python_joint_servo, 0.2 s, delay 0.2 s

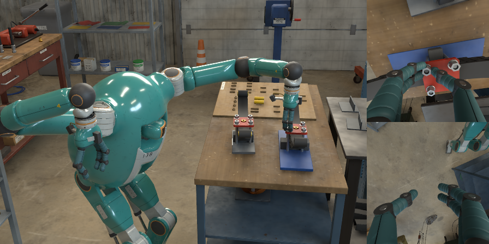R joints 115 136 -63 122 121 -108 -71, 267 -460 233, 0 0 -100, 0 100 0, 40, tips 0 -29 145, 12 28 146, -12 28 146. L joints 106 72 -63 78 -86 101 132, 588 322 125, 0 0 -100, -17 99 0, 10, tips 0 14 146, 12 -12 147, -12 -16 147. Torso joints 383. Base. Camera 1116 -1247 886, -50 76 -41, 84 54 -4
right.servo_j([2.007, 2.369, -1.098, 2.131, 2.113, -1.884, -1.231])
right.gripper.move(0.040)
right.move_thumb(0.000, -0.029, 0.145)
right.move_index(0.012, 0.028, 0.146)
right.move_middle(-0.012, 0.028, 0.146)
left.servo_j([1.856, 1.253, -1.091, 1.364, -1.497, 1.760, 2.295])
left.gripper.move(0.010)
left.move_thumb(0.000, 0.014, 0.146)
left.move_index(0.012, -0.012, 0.147)
left.move_middle(-0.012, -0.016, 0.147)
torso.move(0.383)
base.move(0.000, 0.000, 0.000)

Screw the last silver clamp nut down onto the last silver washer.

right.servo_j([2.007, 2.368, -1.097, 2.131, 2.113, -1.884, -1.230])
right.gripper.move(0.041)
right.move_middle(-0.012, 0.027, 0.146)
left.servo_j([1.852, 1.249, -1.082, 1.358, -1.503, 1.765, 2.002])
left.gripper.move(0.000)
left.move_thumb(0.000, 0.011, 0.144)
left.move_index(0.012, -0.006, 0.146)
left.move_middle(-0.012, -0.013, 0.146)
